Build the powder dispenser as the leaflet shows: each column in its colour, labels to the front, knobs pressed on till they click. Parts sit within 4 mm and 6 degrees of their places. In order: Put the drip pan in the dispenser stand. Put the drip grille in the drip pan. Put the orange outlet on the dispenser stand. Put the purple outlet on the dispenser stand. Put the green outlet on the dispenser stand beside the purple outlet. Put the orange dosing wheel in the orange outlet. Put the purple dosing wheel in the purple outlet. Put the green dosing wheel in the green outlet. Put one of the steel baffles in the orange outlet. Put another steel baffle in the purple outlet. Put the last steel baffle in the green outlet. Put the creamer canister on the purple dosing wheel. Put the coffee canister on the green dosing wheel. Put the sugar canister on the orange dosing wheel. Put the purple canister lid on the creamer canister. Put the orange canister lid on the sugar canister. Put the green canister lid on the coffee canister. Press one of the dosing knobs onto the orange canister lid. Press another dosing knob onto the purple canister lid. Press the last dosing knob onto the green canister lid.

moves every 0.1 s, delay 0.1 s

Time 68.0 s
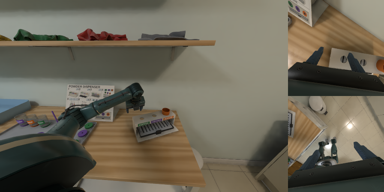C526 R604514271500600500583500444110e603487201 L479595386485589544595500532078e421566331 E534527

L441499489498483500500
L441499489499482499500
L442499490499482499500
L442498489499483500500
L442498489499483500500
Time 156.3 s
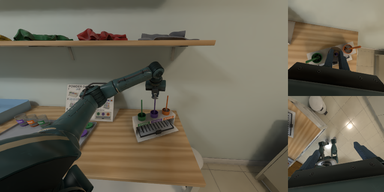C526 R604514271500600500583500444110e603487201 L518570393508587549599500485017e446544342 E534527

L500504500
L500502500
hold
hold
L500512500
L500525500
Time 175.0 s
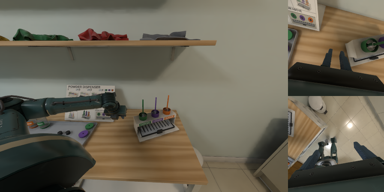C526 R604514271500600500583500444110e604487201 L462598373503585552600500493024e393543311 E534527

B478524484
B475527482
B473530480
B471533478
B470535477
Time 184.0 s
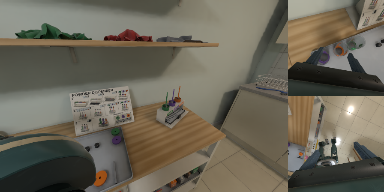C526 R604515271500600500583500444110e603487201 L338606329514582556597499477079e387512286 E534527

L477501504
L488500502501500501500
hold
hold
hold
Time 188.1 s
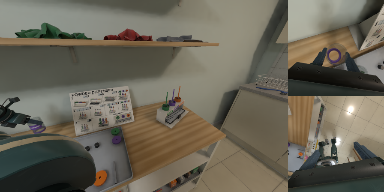C526 R604514271500600500583500444110e603487201 L340599363510582556598500482057e387518293 E534527

L552482514
L552483509500498499500
L549485504500498499500
L547487501500498499500
L547492498
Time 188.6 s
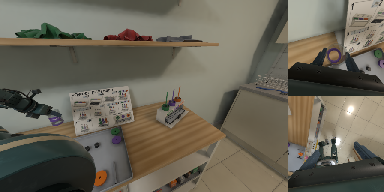C526 R604514271500600500583500444110e603487201 L366590369507582557599501486057e396499290 E534527

L548497496500498499500
L550500494
L552500493500498500500
L549500492500498500500
L543500492
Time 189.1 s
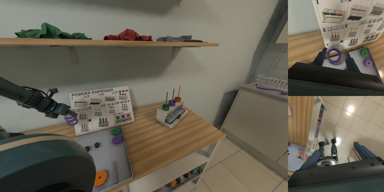C526 R604514271500600500583500444110e603487201 L392589366505582557599501490057e403489286 E534527

L533500493500499499500
L522500495
L511500497
L504500499
hold
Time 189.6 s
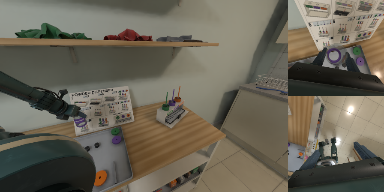C526 R604514271500600500583500444110e603487201 L405589363505582557600500491057e407485284 E534527

hold
B501499500
B506496500
B516489500
B528481500
B538473501
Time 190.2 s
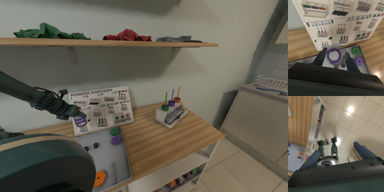C526 R604514271500600500583500444110e604487201 L405589364506582558600499491057e407486284 E534527

B545469501
B548467501
B547468500
B542470500
B534476500
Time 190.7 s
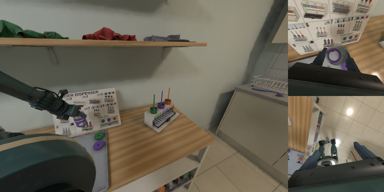C526 R604514271500600500583500444110e603487201 L405589363505582557600500491057e406485284 E534527

B525483500
B513491500
hold
L498500499500500500500
hold
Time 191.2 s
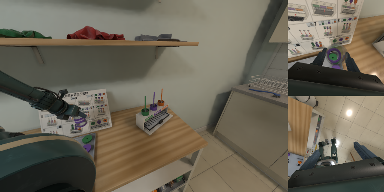C526 R604515271500600500583500444110e603487200 L405589363505582557600500491057e406485284 E534527

hold
hold
hold
hold
hold
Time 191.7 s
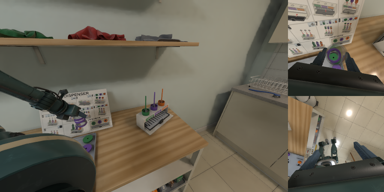C526 R604514271500600500583500444110e603487201 L405589364505582557600500491057e407485284 E534527

hold
hold
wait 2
Le497502497
hold
hold
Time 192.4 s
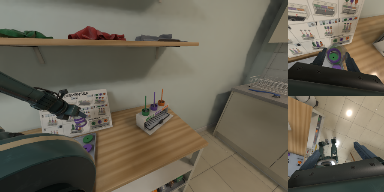C526 R604514271500600500583500444110e603486201 L405589364505582557600500491057e406485284 E534527

Le497501498
hold
hold
Le498502498
hold
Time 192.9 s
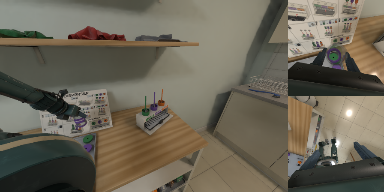C526 R604514271500600500583500444110e603487201 L405589364505582557600500491057e405486283 E534527

hold
Le497501498
hold
hold
Le497502497
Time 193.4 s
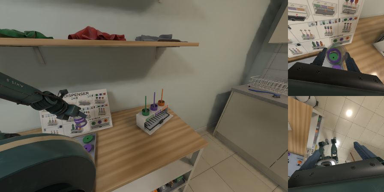C526 R604514271500600500583500444110e603487201 L405589364505582557600500491057e404487282 E534527

hold
L499500499e496503496
Le496503497
L500500500e495504497
Le495504497
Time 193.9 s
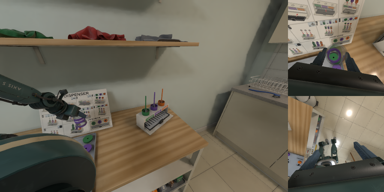C526 R604514271500600500583500444110e603487201 L405589363505582558600500491057e402488281 E534527

Le495505496
Le494505495
Le492507494
Le490508493
Le488511491
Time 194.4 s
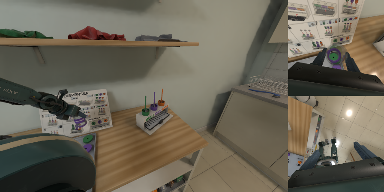C526 R604514271500600500583500444110e603487201 L405589364505582557600500491057e399491278 E534527

L499500499e486514489
Le484518487
Le483521486
Le482525486
Le482527486
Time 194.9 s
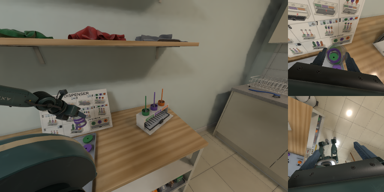C526 R604514271500600500583500444110e603487201 L405589363505582558600500491057e392499272 E534527

L500500501e483528488
L507497509500499500500e489522501
L516493520e496512518
L527489532500498500500e499509531
L532486538500497500500
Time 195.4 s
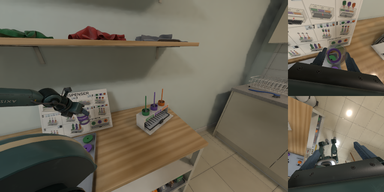C526 R604514271500600500583500444110e603487201 L409587369505582557600500492057e385510271 E534527

L536485539500497500500
L538484538500497500500
L540484537
L541485536501498500500
L542485533501498500500
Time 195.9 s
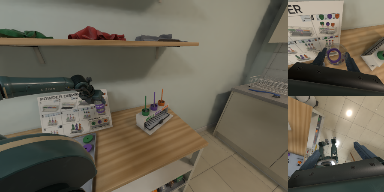C526 R604514271500600500583500444110e603487201 L429579389502582557600500497057e387519293 E534527

L541486529501497499500
L541486527500497499500e529575551
L542486526500497500500e545573551
L547485524500498500500e557553549
L550485522500497500500e559528542
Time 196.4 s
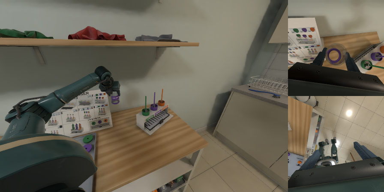C526 R604514271500600500583500445110e603487201 L450572404499582557600500502057e400551319 E534527

L552484520e558511536
L552484518501498500500e557503530
L552485515501497500500e554496524
L553485512501497500500e550486520
L553484510500498500500e546477516
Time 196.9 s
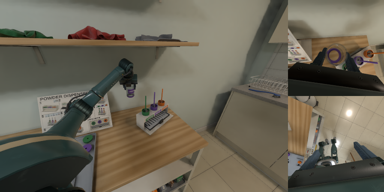C526 R604514271500600500583500444110e603487201 L477564414496582557600500507057e430558337 E534527

L553485508500498500500e544474512
L553485506501497500500e543472508
L552485504501497500500
L548487501500498500500
L544493499500498500500e539480497
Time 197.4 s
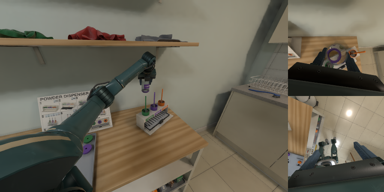C526 R604514271500600500583500444110e603487201 L504556417493582557599500512057e454545342 E534527

L536497499
L527499499500499499500
L517501499500499499500
L507500500
hold
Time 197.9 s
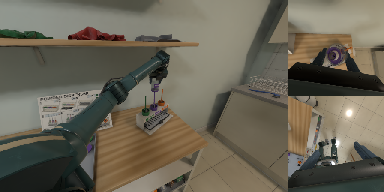C526 R604515271500600500583500444110e603487201 L519555417492582557599500515057e470539341 E534527

hold
L500500500
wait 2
L500514500
L500529501
L499543502
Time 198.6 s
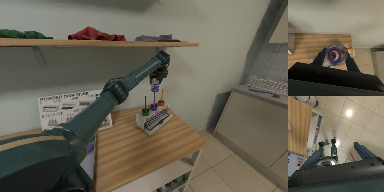C526 R604515271500600500583500444110e603487201 L519557417492582557599500515057e470540341 E534527

L498548502
L499547500
L499542500
L500532500
L500522500
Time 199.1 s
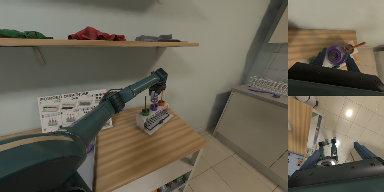C526 R604515271500600500583500444110e603487201 L519580417492582557599500515057e465552341 E534527

L500511500
hold
L500500500
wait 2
L501501499
L501503498
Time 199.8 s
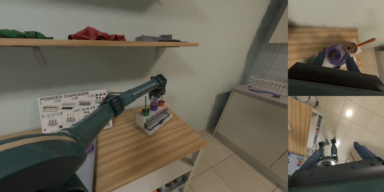C526 R604515271500600500583500444110e603487201 L519586417492582557599500515057e464555341 E534527

L501504499
L500505500
L500506500
L500506500
L500505500
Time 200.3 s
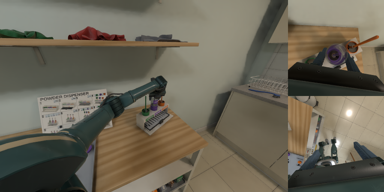C526 R604515271500600500583500444110e603487201 L519589417492582557599500515057e464556341 E534527

L500505500
hold
L500503500
L500503500499500500500
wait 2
L500500500500500500500
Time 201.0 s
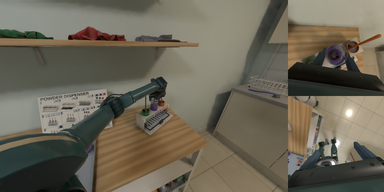C526 R604515271500600500583500444110e603487201 L519590417491581557599500515057e464557341 E534527

hold
hold
hold
L500500501500500500516
hold
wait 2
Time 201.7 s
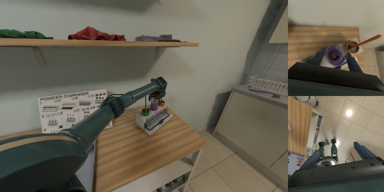C526 R604515271500600500583500444110e603487201 L519590417491581557599500515071e464557341 E534527

L500499499
L501492493499500500500
L501482485
L501476483
L499478485500501500500
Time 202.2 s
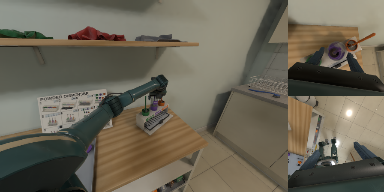C526 R604515271500600500583500444110e603487201 L520585413491582557599500514073e463556341 E534527

L491480491500502500500
L481479497500503500500
L469477499500504500500
L460477498500505500500
L458478496500505500500
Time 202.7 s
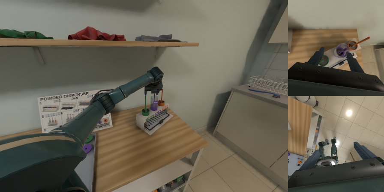C526 R604515271500600500583500444110e603487201 L510573410494582558600500509073e454553342 E534527

L461481495500505500500
L464487493501506500500
L464494491501506500500
L465500490500505500500
L468504489500504500500
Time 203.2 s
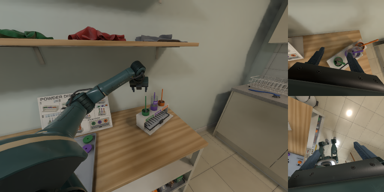C526 R604515271500600500583500444110e603487201 L490566406500581559600500499073e432551339 E534527

L469511487500504500500
L467519485500505500500
L464525482500506500500
L462528478501506500500
L462529474501506500500
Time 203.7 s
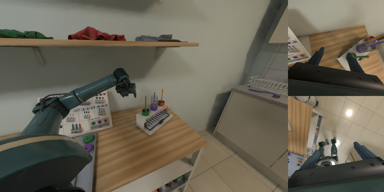C526 R604515271500600500583500444110e603487201 L473575398506580559600500490073e411551328 E534527

L464529472500506500500
L468526472500506500500
L472524474500505500500
L479519479500504500500
L485514485500503500500
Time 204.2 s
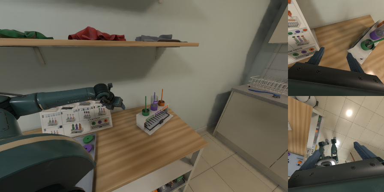C526 R604515271500600500583500444110e603487201 L456589384512580559598500480073e390539308 E534527

L492508492
hold
hold
hold
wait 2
B495504500
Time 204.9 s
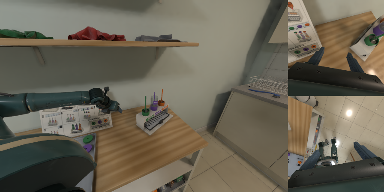C526 R604515271500600500583500444110e603487201 L453591381513580559598500478073e387534302 E534527

B486511500
B475520501
B467526501
B464528501
B467525501
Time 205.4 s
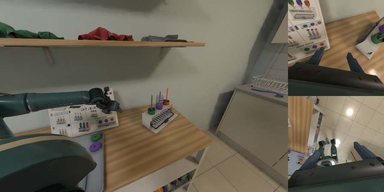C526 R604515271500600500583500444110e606487201 L453591381513580559598500478073e390534303 E534527

B475519501
B487511501
hold
hold
hold
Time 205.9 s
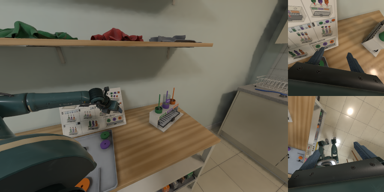C526 R604515271500600500583500444110e603487200 L453591381513580559598500478073e387534302 E534527

hold
hold
hold
hold
hold
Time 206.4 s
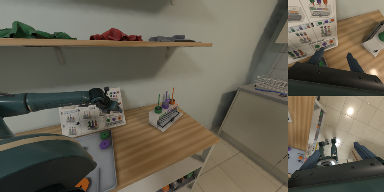C526 R604515271500600500583500444110e603487201 L453591381513580559598500478073e387534302 E534527

L498500499
L487502494500503500500
L473504488501507500505
L461507482501511500500
L455508479501513500500
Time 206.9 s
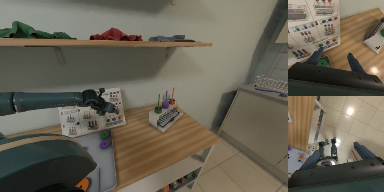C526 R604515271500600500583500444110e603487201 L445592378517579558596500472078e385530296 E534527

L455507479501512499500
L456506480501511499500e497482464
L456506481501511500500e492503463
L455507481501512500500e488522461
L456508480501513500500e488533461
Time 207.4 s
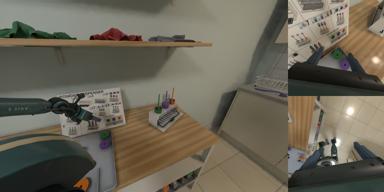C526 R604515271500600500583500444110e603487201 L422596367529578555588500453078e382519275 E534527

L455508478501513499500
L453508477501514499500
L453508477501514499500
L452508477501511500500
L451508478500507500500
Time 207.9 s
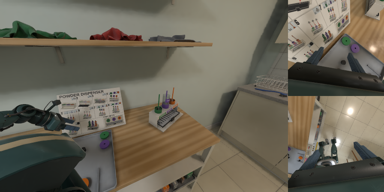C526 R604514271500600500583500444110e603487201 L397600356543576548575499434078e378536258 E534527

L450508478500504501500
L450509479
L450508479
L450508479e500513501
L452508480e500514504
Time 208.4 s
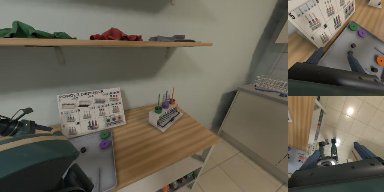C526 R604514271500600500583500444110e603487201 L371604344545577546572500430078e378543253 E534527

L457508482
L465507485
L474504489
L484502494500500500500
L493501497
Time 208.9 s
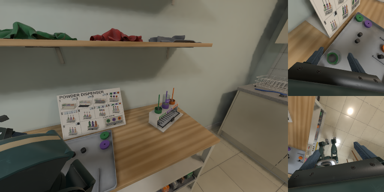C526 R604515271500600500583500444110e603487200 L353608336545577546572500430078e378549256 E534527

hold
L500500500
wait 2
L502510501
L504519502
L503524502
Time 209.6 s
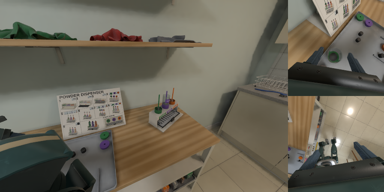C526 R604515271500600500583500444110e603487200 L352609336545577546572500430078e378550257 E534527

L501524500
L501520500
L500514500
L500507500
hold
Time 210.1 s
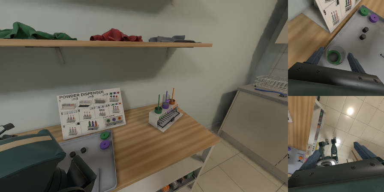C526 R604515271500600500583500444110e603487200 L353620336545577546572500430078e379556259 E534527

hold
L500500500500500500476
hold
hold
hold
